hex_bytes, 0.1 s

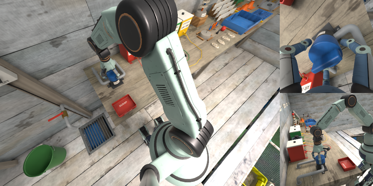R -199 545 428, 2 100 0, -82 2 57, 85, tips 0 -52 147, 43 25 146, -44 25 147. Base. Camera 645, 0 89 46, 100 0 0

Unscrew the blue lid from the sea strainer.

8008008008008008006588008208057E37EA8008217F4800800800800
